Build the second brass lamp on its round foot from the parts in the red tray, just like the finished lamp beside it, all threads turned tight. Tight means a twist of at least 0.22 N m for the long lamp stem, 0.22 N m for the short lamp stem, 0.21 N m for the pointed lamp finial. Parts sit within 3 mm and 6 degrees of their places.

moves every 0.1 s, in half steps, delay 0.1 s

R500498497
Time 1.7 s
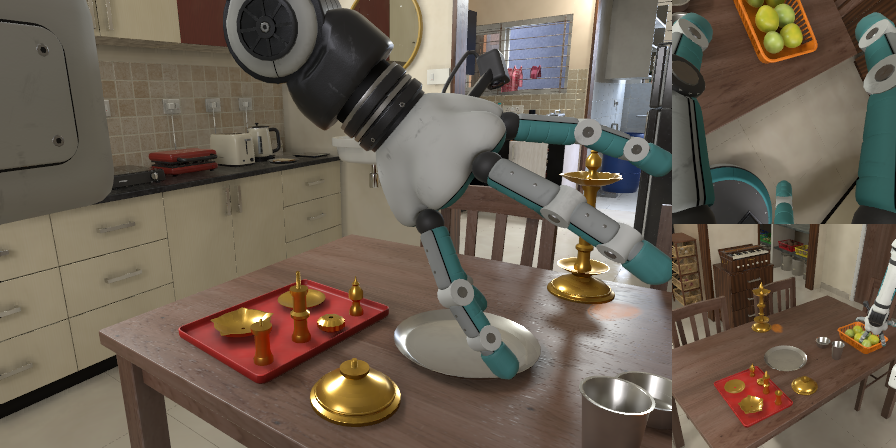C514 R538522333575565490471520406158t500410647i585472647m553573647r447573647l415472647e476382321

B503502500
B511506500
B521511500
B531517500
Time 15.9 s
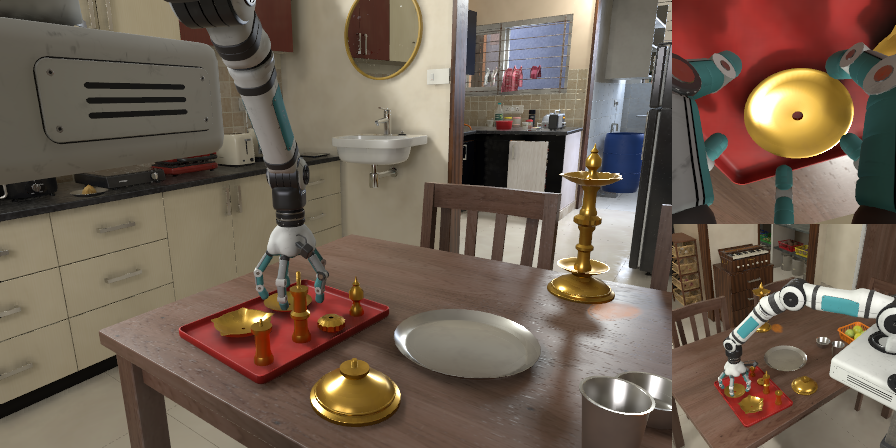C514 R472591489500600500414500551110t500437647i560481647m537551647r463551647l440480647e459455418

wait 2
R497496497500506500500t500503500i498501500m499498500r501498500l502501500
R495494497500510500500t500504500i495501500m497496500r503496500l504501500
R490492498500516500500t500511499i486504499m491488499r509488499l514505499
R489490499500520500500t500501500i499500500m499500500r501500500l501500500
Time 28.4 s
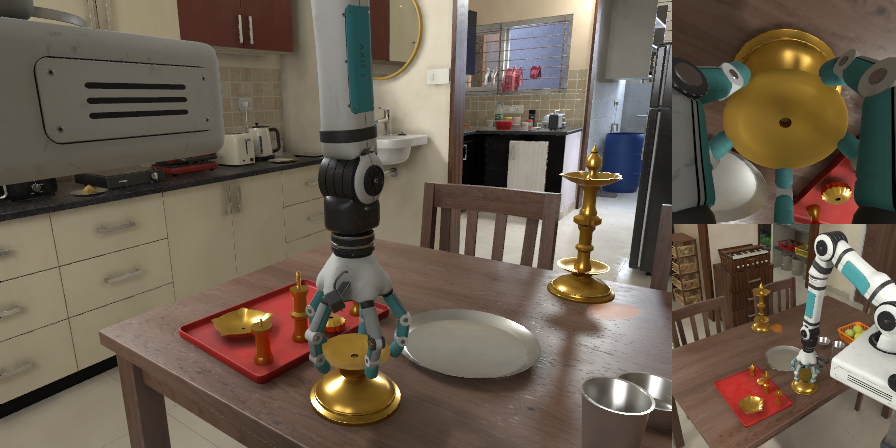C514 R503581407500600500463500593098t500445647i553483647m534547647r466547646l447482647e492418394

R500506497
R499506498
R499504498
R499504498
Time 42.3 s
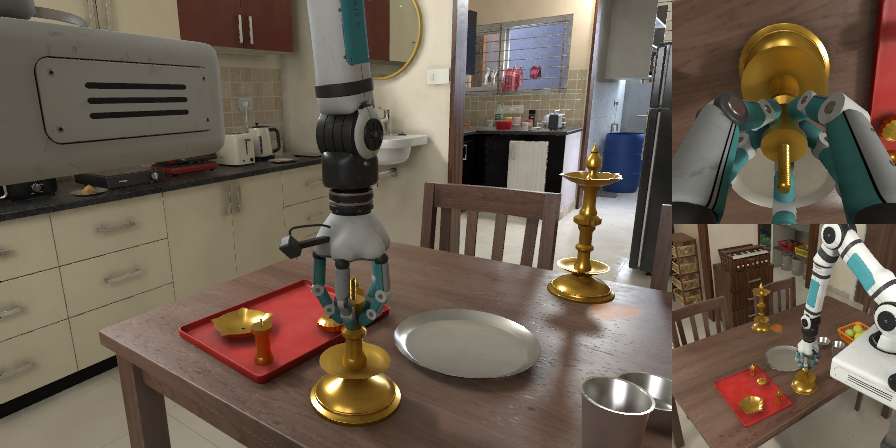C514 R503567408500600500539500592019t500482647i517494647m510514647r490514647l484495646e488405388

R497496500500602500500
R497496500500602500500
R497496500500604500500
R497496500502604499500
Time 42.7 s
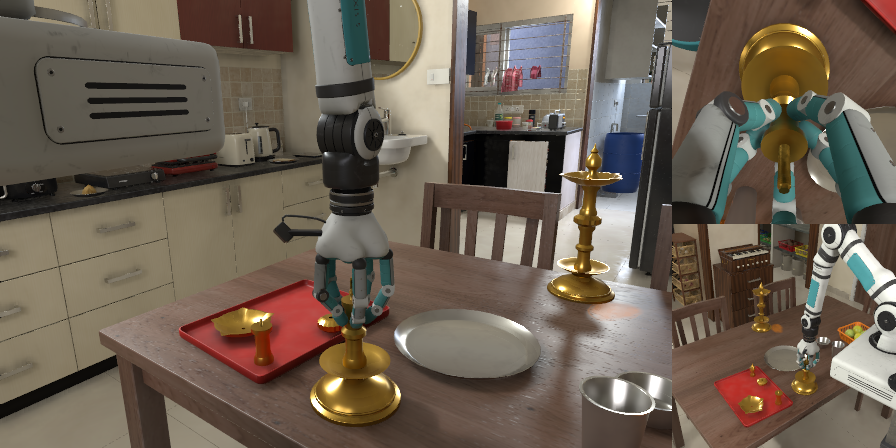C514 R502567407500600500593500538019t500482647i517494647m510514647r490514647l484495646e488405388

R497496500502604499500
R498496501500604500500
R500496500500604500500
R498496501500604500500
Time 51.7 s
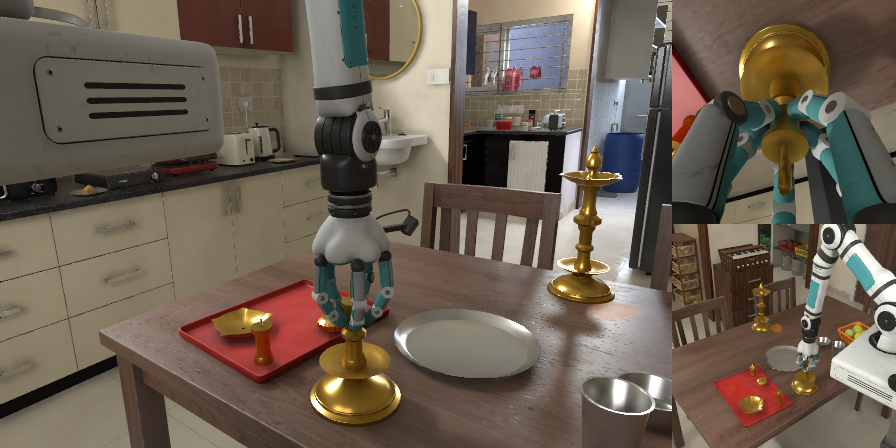C514 R502567408500600500455501411020t500482647i518494647m511515647r490514646l484494646e488406389

Rt500504498i496502498m497496498r502496498l505500498
R502498499500498500500t500500499i499500500m500500499r500500499l500500499
R502498499500496500500t500499500i501500500m500500499r500501500
R500498497500494500500m501500500l499500500
R499498498500468500500t500499500m501500500r500500499
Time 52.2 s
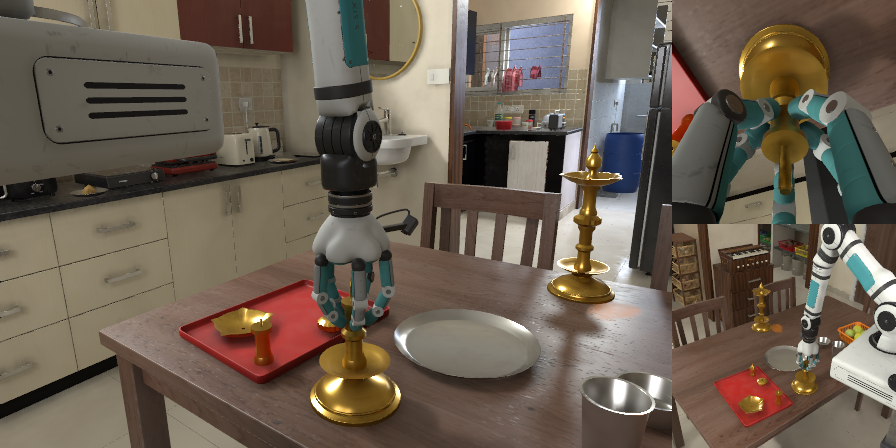C514 R502567408500600500457500410023t500481647i519494647m511516647r489516647l482494646e488405389

R499498498500428500500t500498500i501499500m501501500r499501500l499499500
R500498497500404500500t500497500i503498500m502502500r498502500l497499500
R500498497500396500500r498502500l498499500
R500498497500396500500i502499500
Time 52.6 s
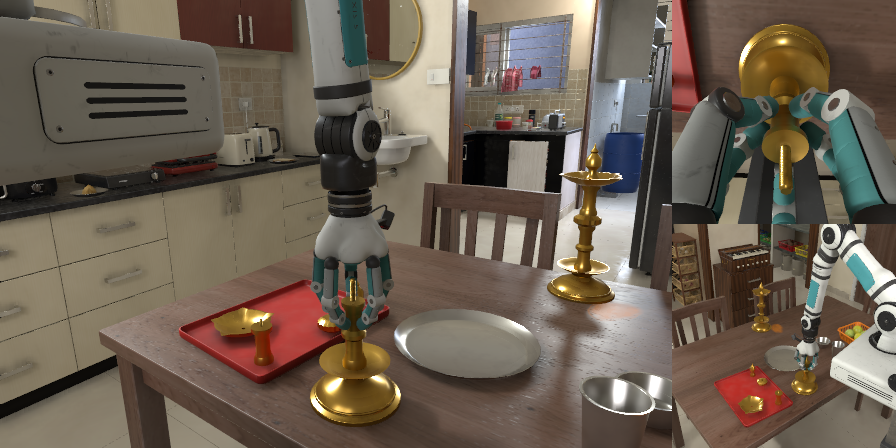C514 R502567408501600500512500401027t500478647i521493647m513518647r488517646l481493647e487405389

R502498499500396500500l499500500
R502500499500396500500i500501500l499500500
R499500498500396500500
R499498498500396500500
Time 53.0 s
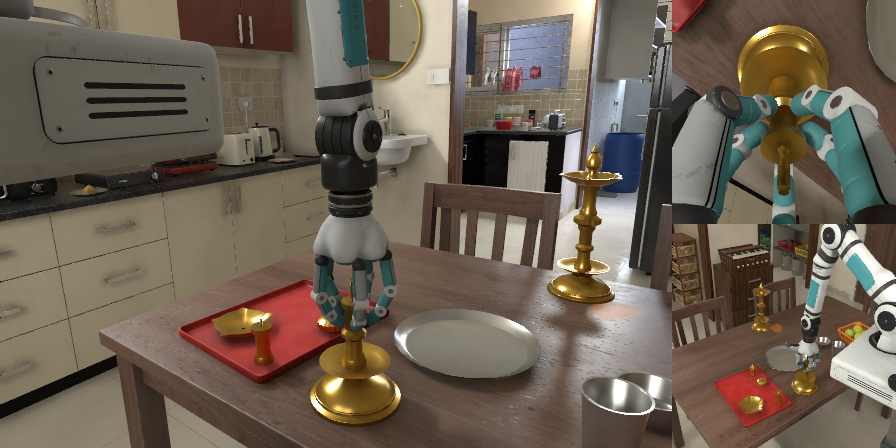C514 R502567408500600500579500439029t500477647i522493647m514519647r487518646l479493647e488405389

R500498497500396500500
R500498497500396500500
R500498497500396500500
R500498497500396500500
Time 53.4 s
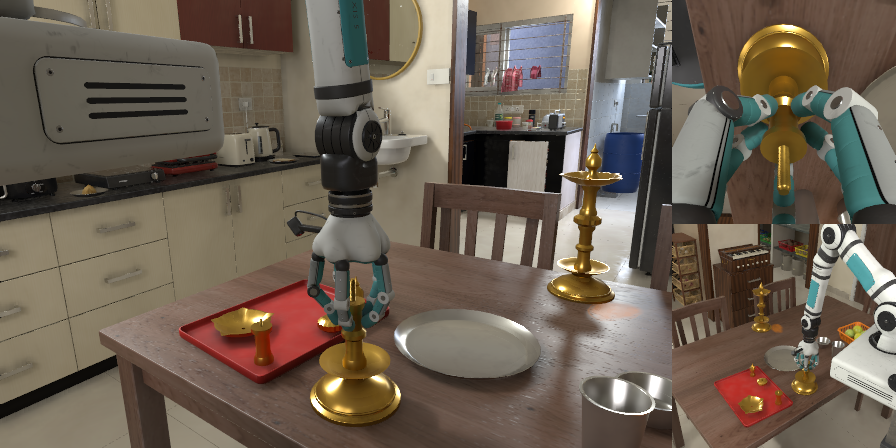C514 R502567408500600500599500514029t500477647i522493647m514519647r487518646l479493647e488405389

R500498497500396500500
R499500498500396500500
R500500500500396500500
R500498500500396500500
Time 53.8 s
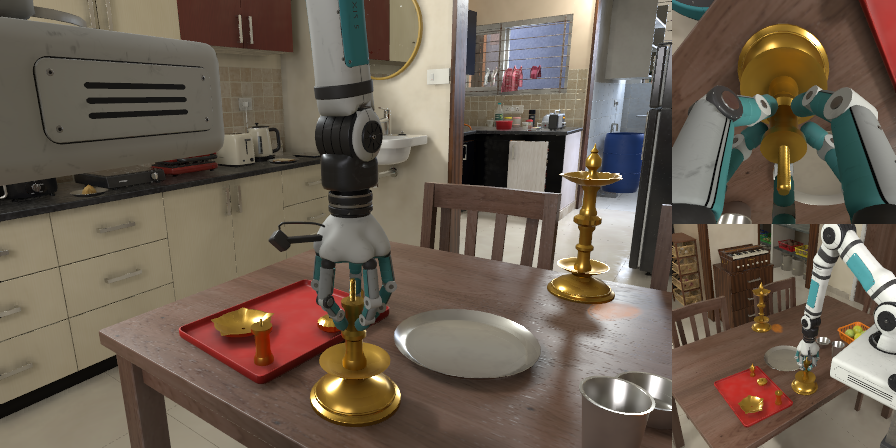C514 R502567408500600500560500580029t500477647i522493647m514519647r487518646l479493647e488405389

R500498497500396500500
R500498497500396500500
R500498497500396500500
R499498498500396500500
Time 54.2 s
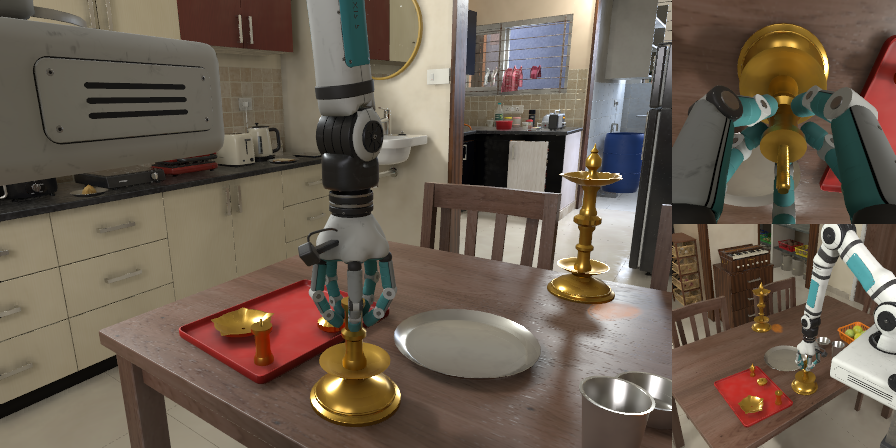C514 R502567408500600500485500599029t500477647i522493647m514519647r487518646l479493647e488405388

R499500498500396500500
R500500497502396499500
R500498497502396499500
R500498497500396500500
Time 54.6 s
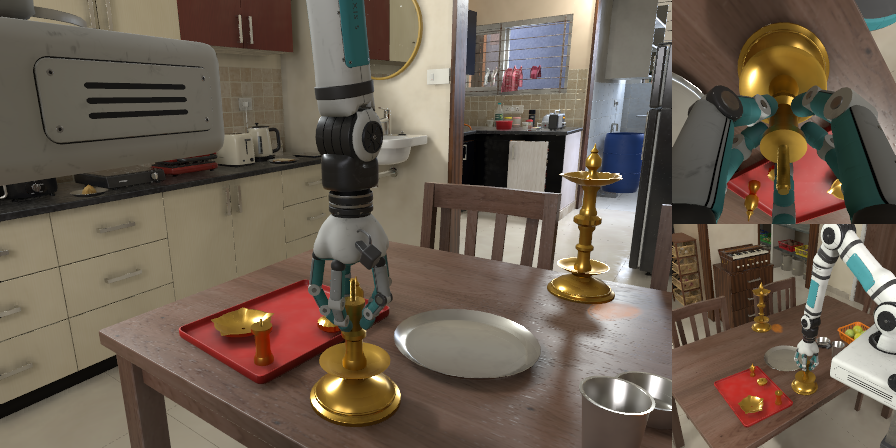C514 R502567408500600500419500559029t500477647i522493647m514519647r487518646l479493647e488406389

R499498498500396500500
R500498497500398500500
R500498497500398500500
R502498499502396499500
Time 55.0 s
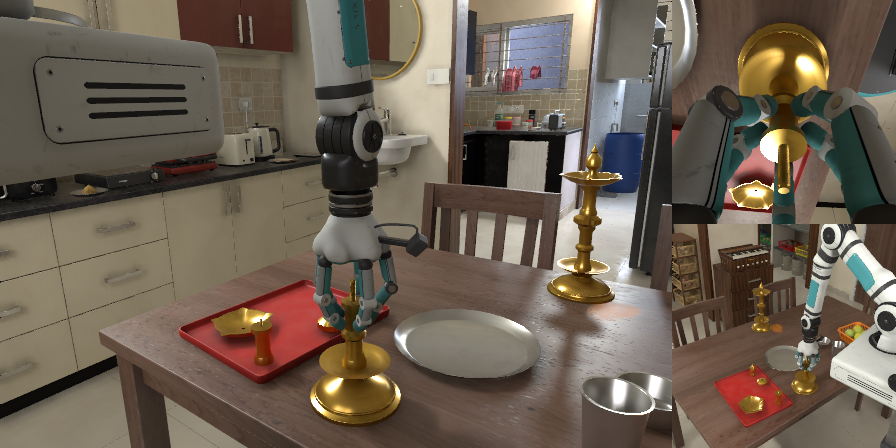C514 R502567408500600500401500484029t500477647i522493647m514519647r487518646l479493647e488405389

R500498500502408499500
R499498498500448500500
hold
R500500497
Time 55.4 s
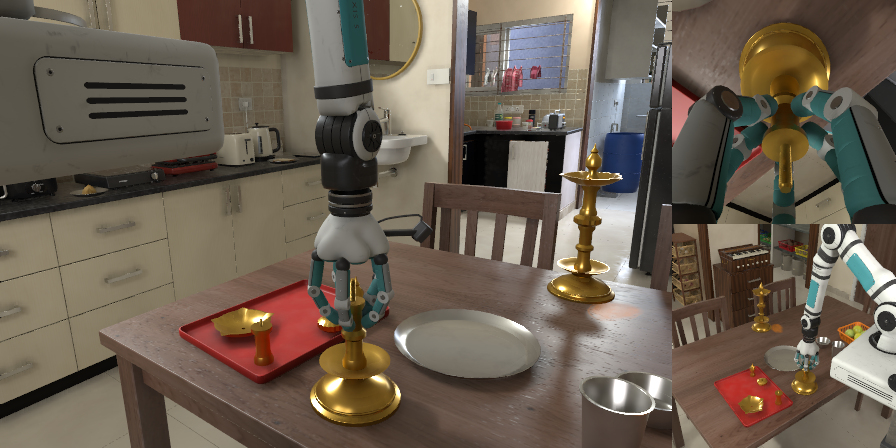C514 R502567408500600500423500436029t500477647i522493647m514519647r487518646l479493647e488405389

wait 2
Rt500502500i498500500m499498500l501501500
R500498497500502500500t500505500i495501500m497496500r502497501l504502500
R500498497500504500500t500506500i494502500m496495500r504495501l505502500
R502498499500512500500t500506499i494502499m496495499r506492500l505502499
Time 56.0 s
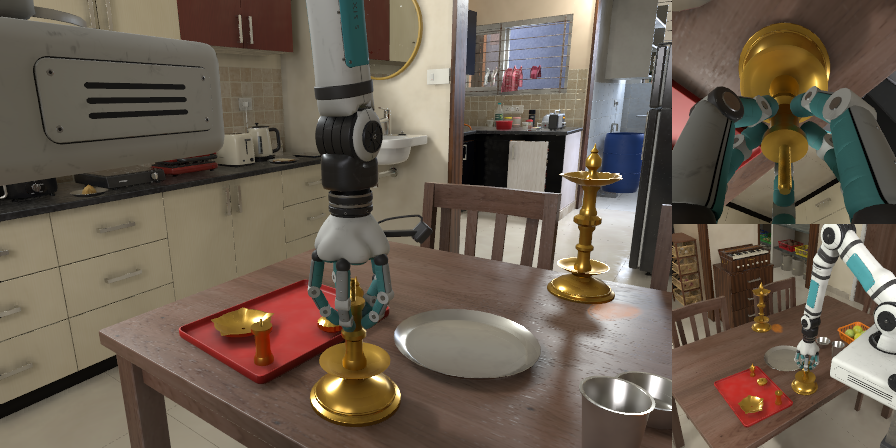C514 R502567408500600500422500437027t500479647i521493647m513517647r487518646l480493647e488405389

R500498497500548500500t500501499i498501499r504495499l505502499
R500500497500586500500t500504498i495502497m496495497r502496497l504501498
R500500497500602500500t500507497i490503495m494492495r505493495l508502496
R500500497500604500500t500511495i486505492m491489492r507489492l512503493
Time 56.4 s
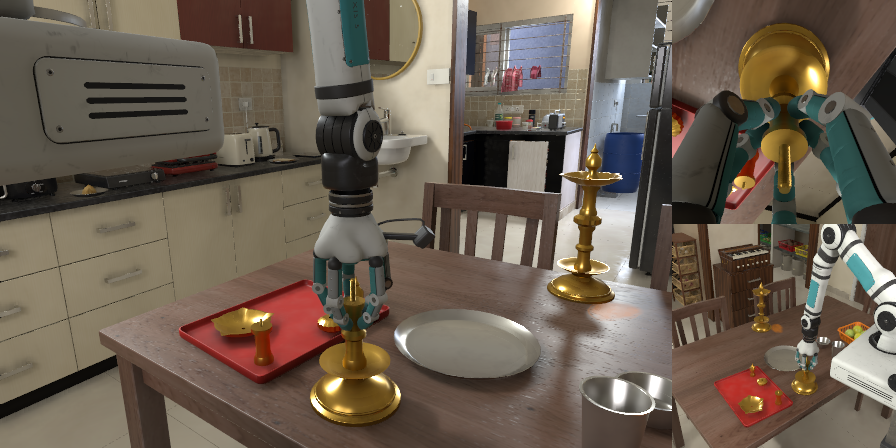C514 R502567408500600500405500468022t500481647i518494648m512515648r489515648l482495647e488405389

R500498497500604500500m491488492l513503493
R499498498500604500500i487505493
R499498498500604500500
R500498497500604500500m491489493
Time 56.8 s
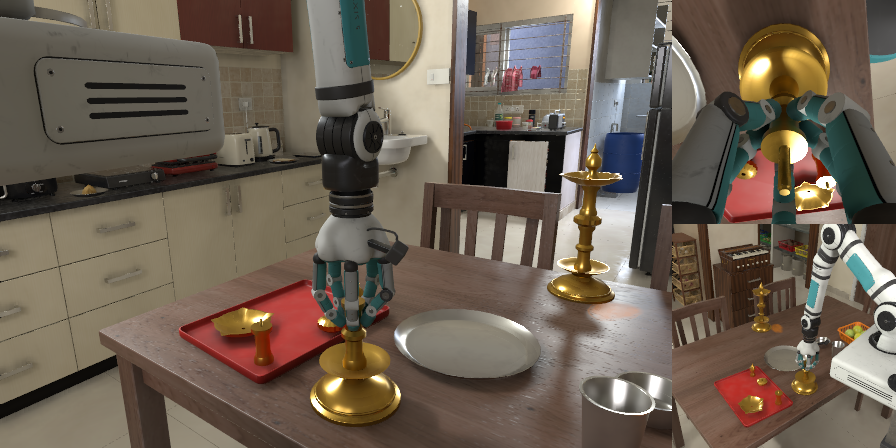C514 R502567408500600500411500545020t500482647i517494647m511514647r490514647l483495647e488406389

R499498498500604500500
R499498498500604500500
R500498497500604500500
R499498498500604500500
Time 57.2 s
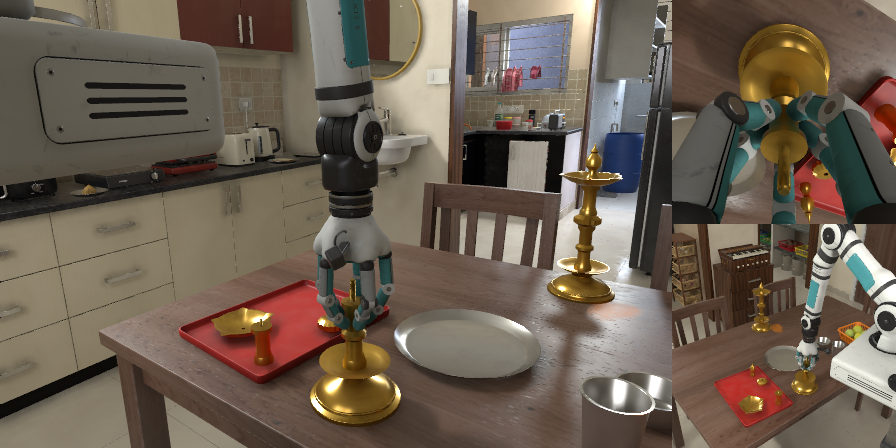C514 R502567408500600500469500595020t500482647i517494647m511514647r489514647l483495647e488406389

R499498498500604500500
R499498498500604500500
R499498498500606500500
R502498499502606499500
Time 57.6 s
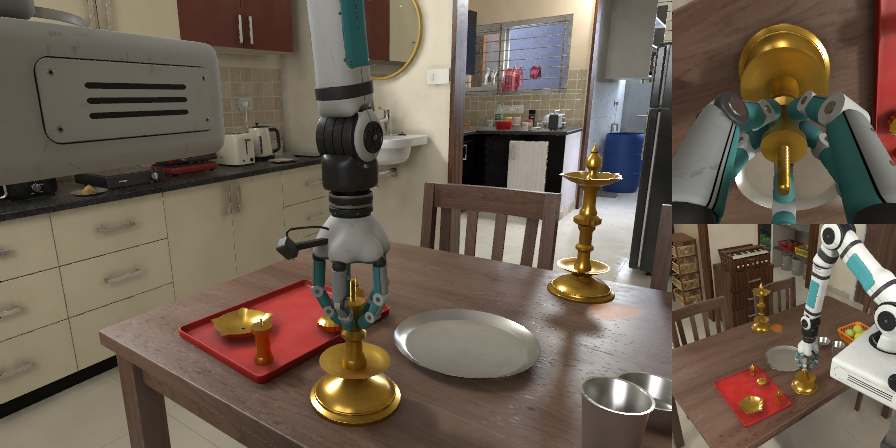C514 R502567408500600500546500589020t500482647i517494647m511515647r489514647l483495647e488406389

R502498499502604499500
R499498498501604502500
R500498500501604502500l513502493
R502498499500604500500
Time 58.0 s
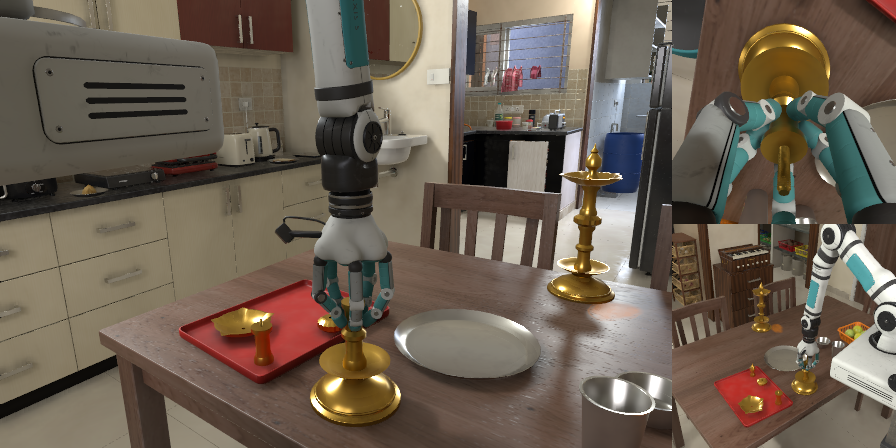C514 R502567408500600500596500529020t500482647i517494647m510515647r489515647l483495647e488406389

R499498498500604500500
R499498498500604500500
R500498497500604500500
R500498497500604500500
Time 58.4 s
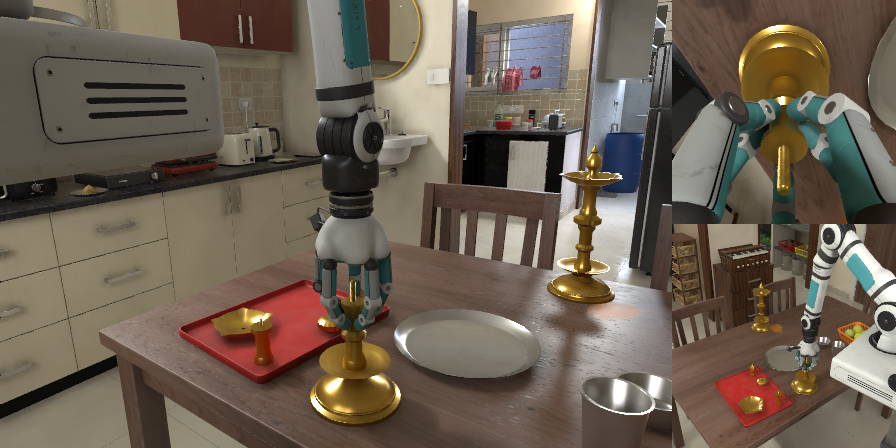C514 R502568408500600500588500452020t500482647i517495647m510515647r489514647l483495647e488406389

R499498498500604500500
R499498498500604500500
R500498497500604500500
R500498497500604500500
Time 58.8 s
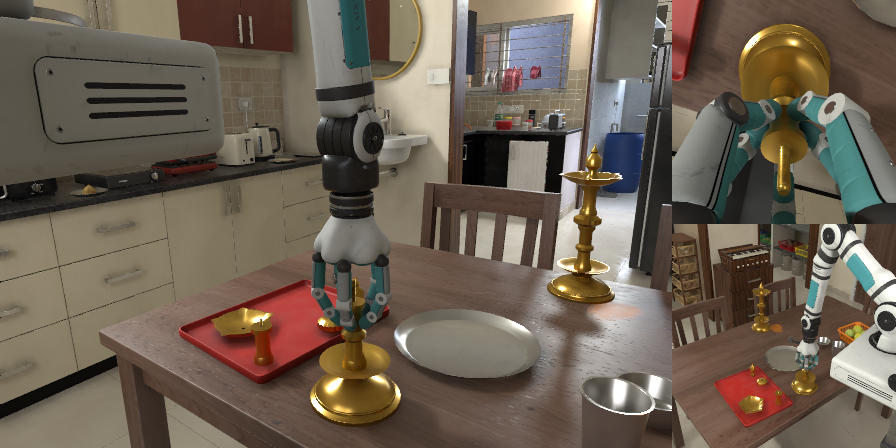C514 R502568408500600500528500404020t500482647i517495647m511515647r489515647l483495647e488406389

R499498498500604500500
R499498498500576500500
R500498497500534500500
hold
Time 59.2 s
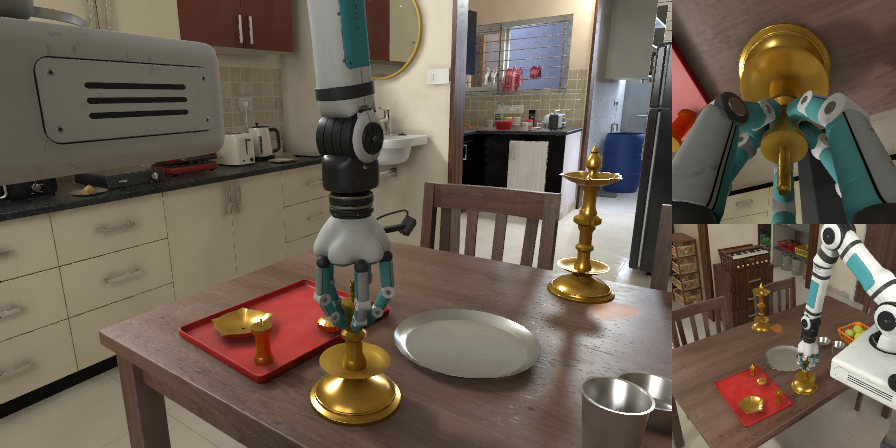C514 R502568408500600500458500409020t500482647i517494647m511515647r489515647l483495647e488406389

hold
Rt500507496i492503496m494492495r506492495l509502495
R499498498500498500500t500502499i497501499m498497499r502498499l503501499
R499498498500496500500t500499500i501500500m500501500r500501500l499500500
R500498497500488500500m500501500r499501500
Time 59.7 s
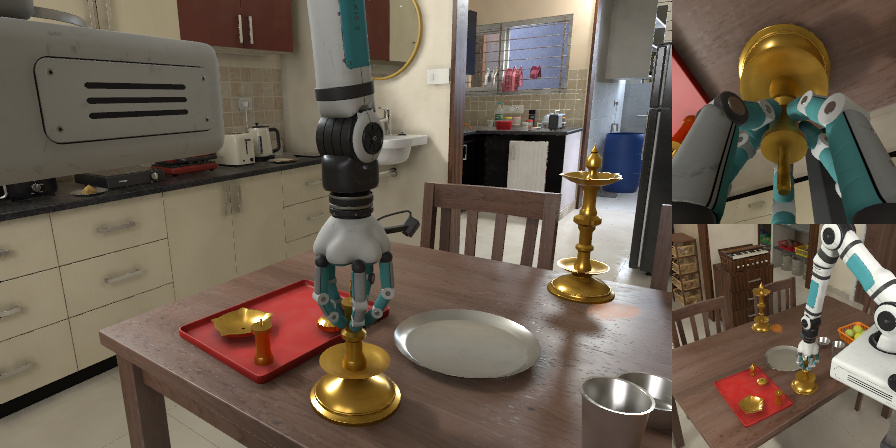C514 R502568408500600500456500410020t500482647i517494647m511515647r489515647l483494647e488406389

R500498497500452500500t500499500m500501500l499500500
R500498500500418500500i501500500m501501500r499501500
R500498500500402500500t500497499i503498499m503502499r498503499l497499499
R500498497500398500500t500496499i504498499m503503499
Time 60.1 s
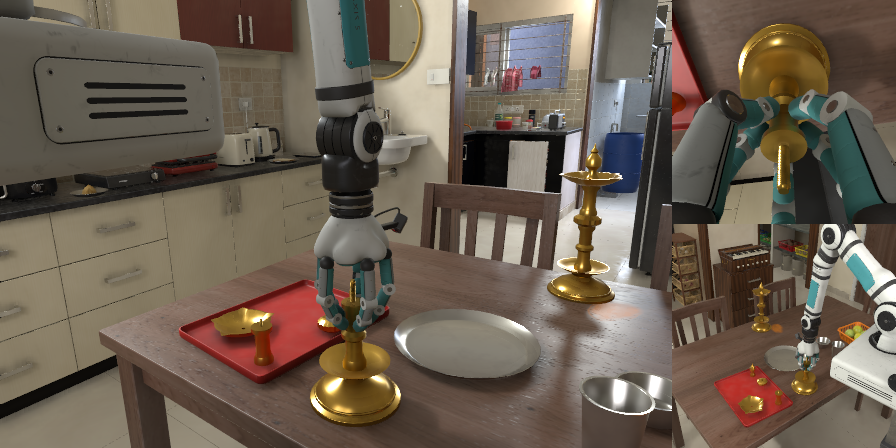C514 R502567408500600500489500401024t500480647i519494647m511517648r488516647l481494647e488406389

R500500497500400500500t500497500i503499500r499502500
R500500497500400500500t500499500i501500500m501501500
R499498498500398500500
R499498498500398500500
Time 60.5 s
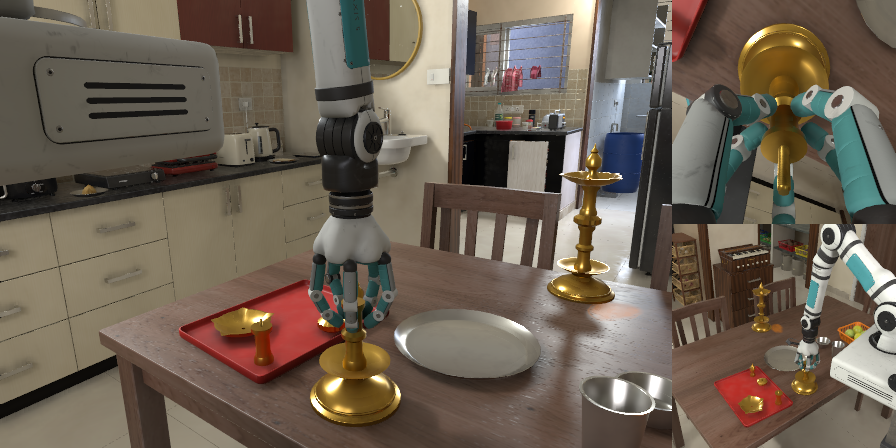C514 R502568408500600500561500421031t500477647i522493647m514519647r486519647l478493646e488406389

R500498497501400502500
R502498499501400502500m499499500
R502498499500400500500
R500500497500398500500
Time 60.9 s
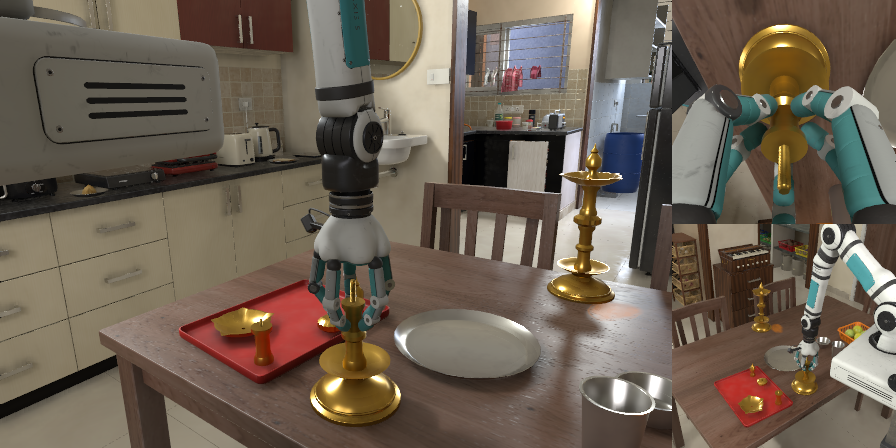C514 R502567408500600500599500486030t500477647i522493647m514519647r486519647l478493646e488406389

R499500498500398500500
R499498498500400500500
R500498497500400500500
R500498497500400500500
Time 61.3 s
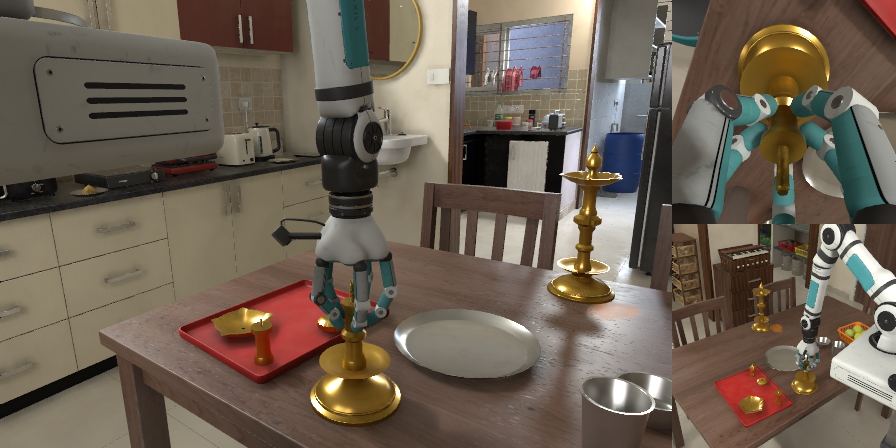C514 R502568408500600500581500559030t500477647i522493647m513518647r486519647l478493646e488406389

R500498497500412500500
R502498499500450500500
R502498499500484500500
hold
